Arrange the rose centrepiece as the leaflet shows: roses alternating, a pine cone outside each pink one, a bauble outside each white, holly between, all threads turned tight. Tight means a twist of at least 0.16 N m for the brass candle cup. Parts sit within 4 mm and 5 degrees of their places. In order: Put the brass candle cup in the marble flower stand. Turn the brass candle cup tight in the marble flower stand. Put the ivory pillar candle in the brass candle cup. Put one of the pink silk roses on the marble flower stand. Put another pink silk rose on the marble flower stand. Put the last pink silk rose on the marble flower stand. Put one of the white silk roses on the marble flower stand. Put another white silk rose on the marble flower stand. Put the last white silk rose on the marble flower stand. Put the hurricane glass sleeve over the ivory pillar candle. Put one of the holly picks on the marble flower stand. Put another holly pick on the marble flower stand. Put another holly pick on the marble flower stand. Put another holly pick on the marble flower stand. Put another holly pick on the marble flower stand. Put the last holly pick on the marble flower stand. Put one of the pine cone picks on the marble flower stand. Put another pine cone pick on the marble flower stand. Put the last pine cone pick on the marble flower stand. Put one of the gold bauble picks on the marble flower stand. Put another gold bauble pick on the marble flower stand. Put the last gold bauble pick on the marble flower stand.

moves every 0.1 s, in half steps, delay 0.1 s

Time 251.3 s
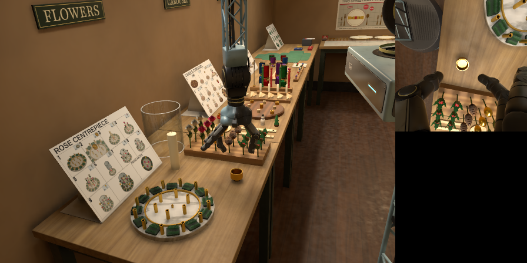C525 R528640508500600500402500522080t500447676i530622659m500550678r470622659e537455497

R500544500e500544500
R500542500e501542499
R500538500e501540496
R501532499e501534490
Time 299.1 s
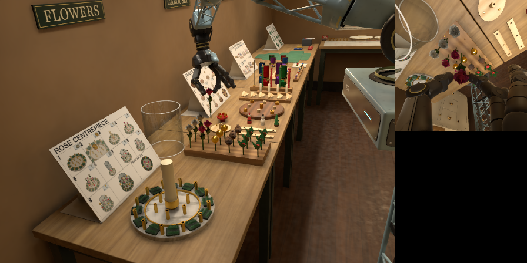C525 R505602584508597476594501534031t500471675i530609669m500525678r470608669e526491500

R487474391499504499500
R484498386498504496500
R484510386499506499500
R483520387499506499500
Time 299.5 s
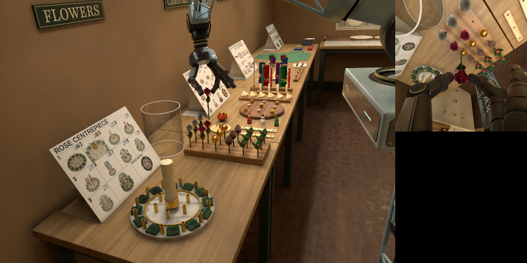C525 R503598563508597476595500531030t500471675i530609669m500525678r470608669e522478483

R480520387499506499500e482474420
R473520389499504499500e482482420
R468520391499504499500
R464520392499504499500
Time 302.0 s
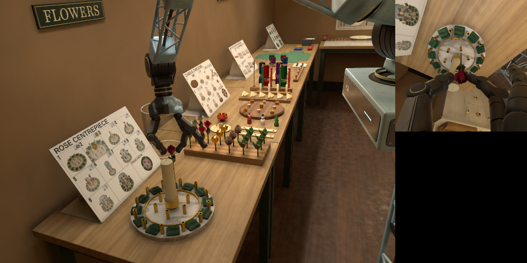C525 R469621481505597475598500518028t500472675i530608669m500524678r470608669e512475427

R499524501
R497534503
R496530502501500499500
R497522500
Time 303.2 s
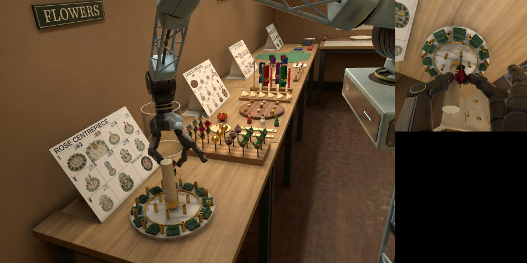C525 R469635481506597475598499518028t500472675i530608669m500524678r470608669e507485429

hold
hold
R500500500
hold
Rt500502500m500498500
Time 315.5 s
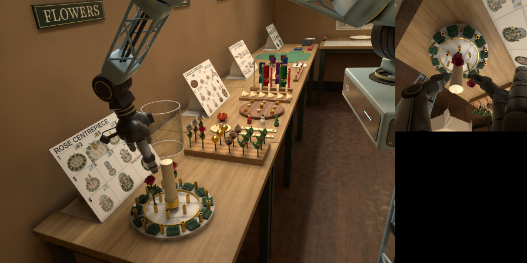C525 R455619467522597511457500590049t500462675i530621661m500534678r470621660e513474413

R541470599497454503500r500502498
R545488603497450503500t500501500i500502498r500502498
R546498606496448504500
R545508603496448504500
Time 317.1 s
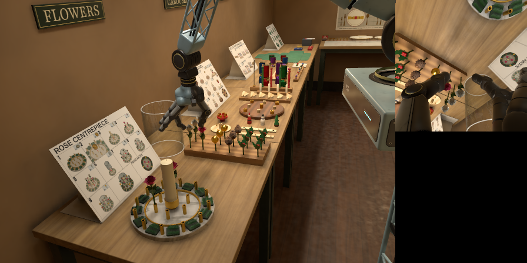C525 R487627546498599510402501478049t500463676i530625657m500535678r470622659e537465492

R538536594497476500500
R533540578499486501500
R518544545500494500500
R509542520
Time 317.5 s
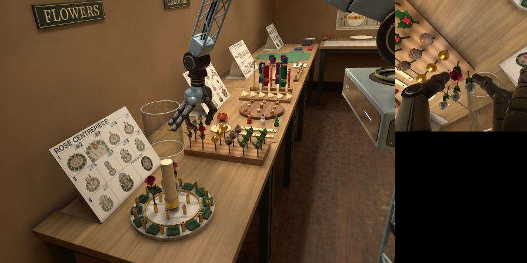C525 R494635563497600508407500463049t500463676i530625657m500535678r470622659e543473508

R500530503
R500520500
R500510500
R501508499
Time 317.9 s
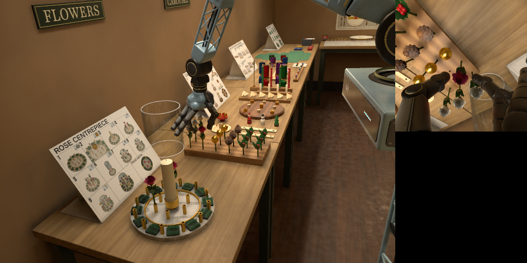C525 R495640564497600508407500463049t500463676i530625657m500535678r470622659e542476509

hold
hold
R500498500
hold
Rt500501500m500499500r500503498
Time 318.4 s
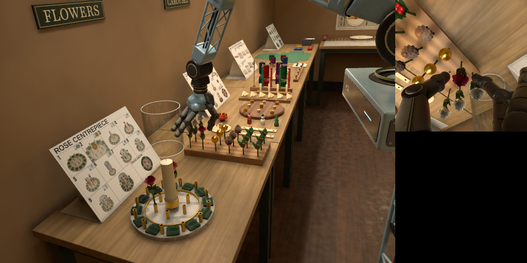C525 R495641564497600508407500463049t500463676i530625657m500535678r470622659e541477509

R497498503t500504500m500496500
R495496506t500505500m500495500
Rt500505500m500495500
R499498504t500505500m500495500
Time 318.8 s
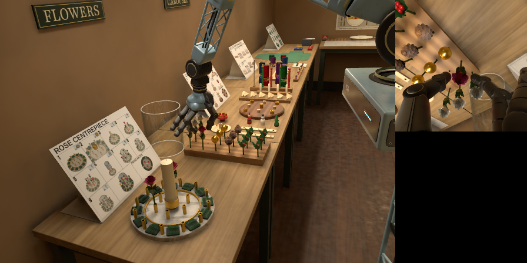C525 R494641565497600508407500463041t500466676i530625657m500531678r470624657e541477509

Rt500505500m500495500
Rt500505500m500495500
Rt500501500m500499500
Rt500503499i500497502m500495498r500498502
Ri500493506m500494498r500493506
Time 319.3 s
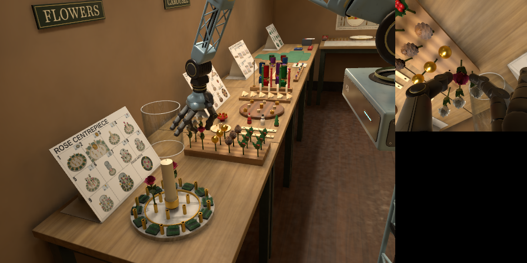C525 R494640565497600508407500463035t500470676i530625657m500528679r470625657e542477509

Rt500504499i500493506m500493498
R499488499i500493506r500492506
R500470497i500492506r500492506
R500448497m500495499r500492506
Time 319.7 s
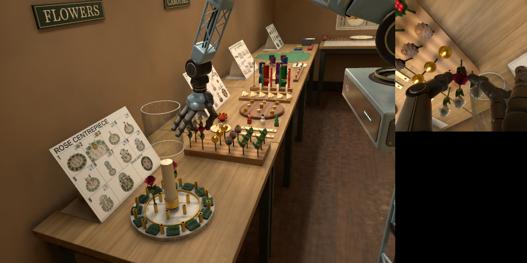C525 R494639565497600508407500463033t500470676i530617664m500526678r470617663e542475509

R501436496i500495503r500493505
R496440475i500496503
R491454445
R485468414
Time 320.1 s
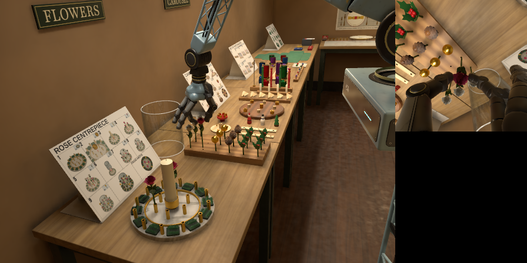C525 R494629563497600508407500463032t500471676i530611668m500526678r470610669e545468505

R484474397500498500500e481456433
R484478386
R483482384
R481484383499498499500
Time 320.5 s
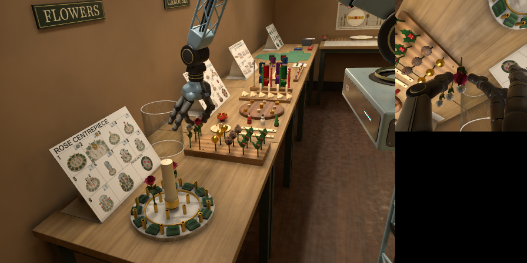C525 R491623544496600509407500462031t500471676i530609669m500525678r470609669e542459493

R481486383
R482486382499498499500
R482488382499498499500
R484488383499496499500
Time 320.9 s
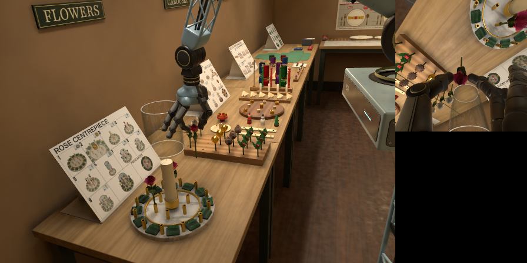C525 R487620518496600508408500461031t500471676i530609669m500525678r470609669e537451474

R482490384
R482490384500498500500
R481490383500498500500
R482490382
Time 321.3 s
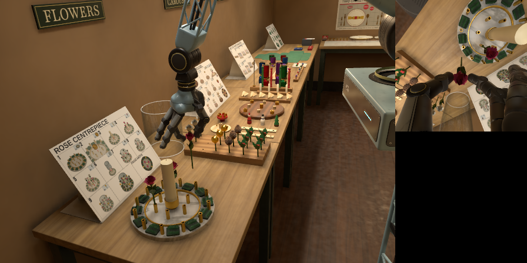C525 R484618494496600508408500460030t500471676i530609669m500525678r470609669e535447458

R482492382499496499500t500504499i500500499m500496499r500499500e490490414
R482496382
R482500384
R484506400i500499501
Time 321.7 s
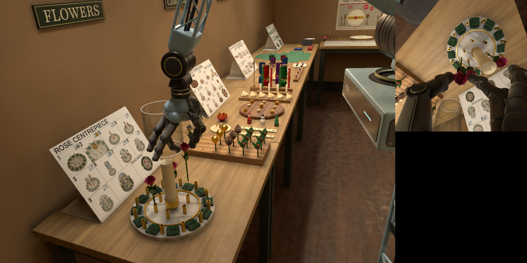C525 R480616470496600508409500458029t500472676i530609669m500525678r470608669e533446441

R488510423
R492514454
R498516479
R500514494
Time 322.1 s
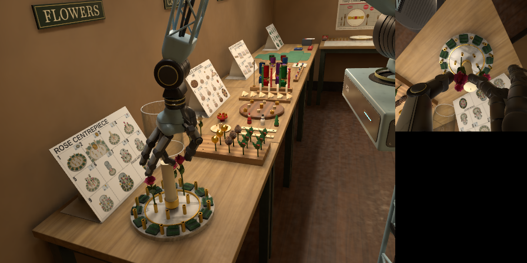C525 R478618457497600508409500458029t500472676i530608670m500525678r470608669e532447434

R500510500
hold
R500502500
hold
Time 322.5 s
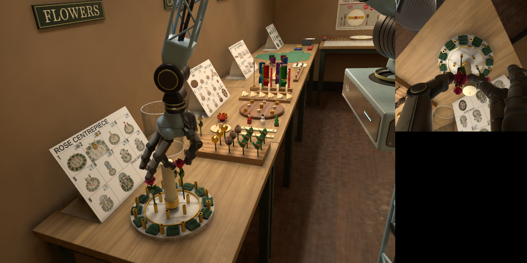C525 R478621456497600508409500458029t500473675i530608670m500525678r470608669e530448434

hold
R500516500503500503500
R500532500504500504500
R501536499506500503500
R499526501506500503500
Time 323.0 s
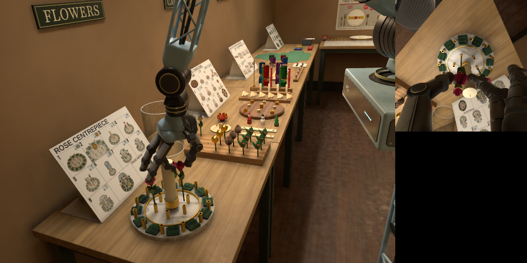C525 R478625456495599509409500458029t500473675i530608670m500524678r470608669e527452432

R499518501
R499516501
R500522503
R501526501
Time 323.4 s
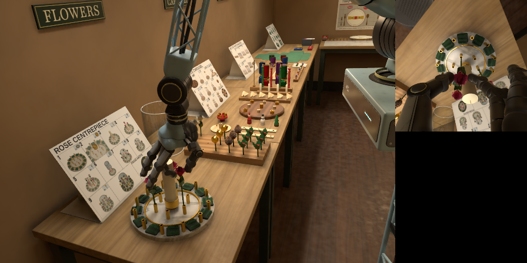C525 R478629456494599512409500458028t500473675i530608670m500524678r470608669e525455430

R501530499
R499530499
R500528500
R500520500
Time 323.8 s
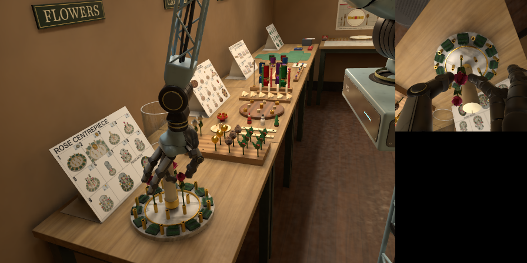C525 R478635456494599512409500458028t500473675i530608670m500524678r470608669e521459431

hold
hold
hold
hold
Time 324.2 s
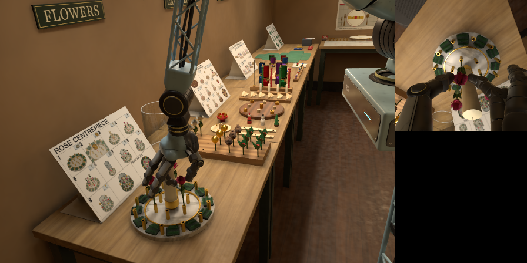C525 R478636456494599512409500458028t500473675i530608670m500524677r470608669e521460431

Rt500501500m500498500
Rt500499500m500500501
R500500500m500501500
Rt500499500
Rt500499500m500501499
R500496500t500498500m500502500
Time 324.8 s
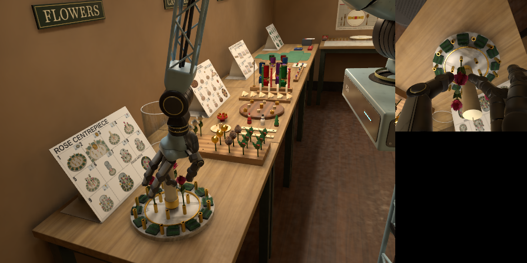C525 R478636456494599512409500458030t500472675i530608670m500525678r470608669e521460431

R499482501496500499500t500494500i500501499m500506500r500501499
R500464503493500496500t500492500i500509494m500508500r500509494
R499436510493498496500t500493500i500513491r500511493
R498414517496494499500i500513490m500505500r500510493
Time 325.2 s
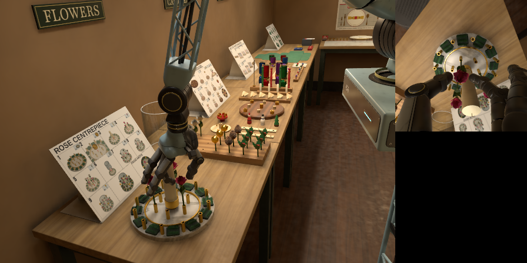C525 R478633456495599509409500458039t500468676i530609669m500530678r470610668e523457434

R495406537499488499500i500509493r500509493
R495414561500484500500i500504496
R490436587500478500500i500505496r500505496
R489460602500472500500i500505496e528484576
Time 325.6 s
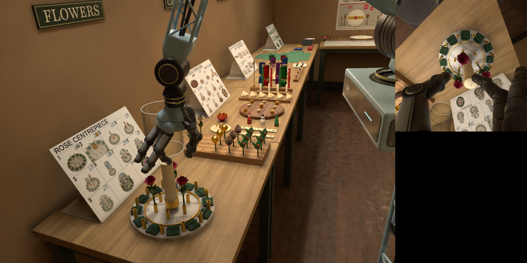C525 R477614465495600508414499450048t500463676i530620661m500535678r470623659e535444444

R486486611500468497500
R486502614500466497500i500503497
R488514615500466500500
R491518615499466501500
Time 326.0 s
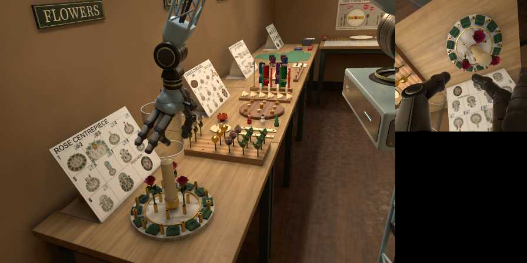C525 R474612487495600506427500431048t500463676i530624657m500535678r470624657e537446462

R493520612500466503500
R496522612501466501500
R500522613500466500500
R503522613500468500500
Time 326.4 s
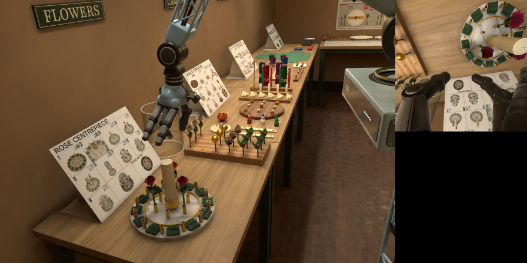C525 R472616510493600505446500416048t500463676i530625657m500535678r470624657e540454483

R508522614500468503500
R510522611501466501500
R516522611500466500500e532542585
R517522610500466500500
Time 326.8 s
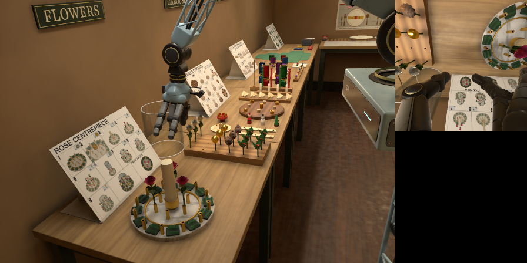C525 R474620532492600503468500405048t500463676i530625657m500535678r470624657e546462501

R522522611500466503500
R526522610500466503500
R529522610501468501500
R530524608500470500500
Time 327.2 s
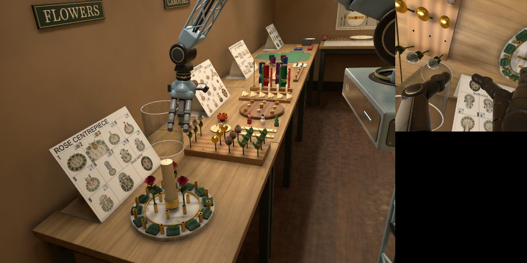C525 R478625555491600500492500400048t500463676i530625657m500535678r470624657e555472518

R529526607500474500500
R530528605501480501500
R525534595501486501500
R522538581501492501500
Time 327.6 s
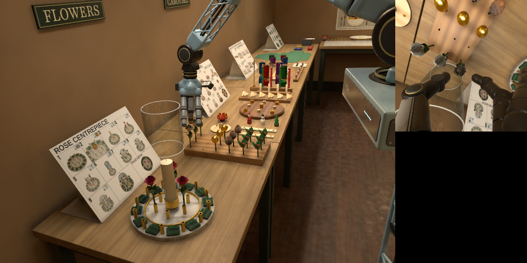C525 R484630576492600499509499400048t500463676i530625657m500535678r470624657e562485530

R513544551
R508544524
R500536503
R499522499
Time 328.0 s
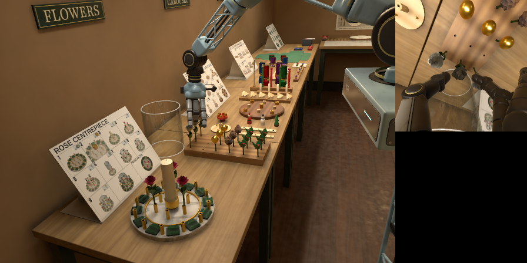C525 R487638585491600498511499401048t500463676i530625657m500535678r470624657e563493534

R499512499
R500506500
R500502500
hold
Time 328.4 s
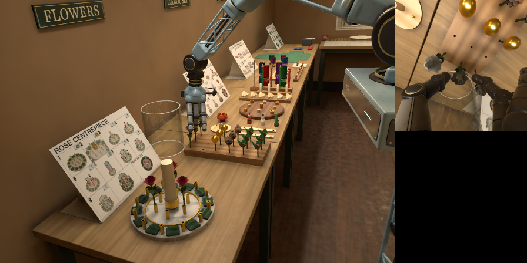C525 R487641585491600499511500401048t500463676i530625657m500535678r470624657e563495535

hold
R497498500t500503500m500497500
R494498500t500504500m500496500
R496498499t500505500
Rt500504500m500496500
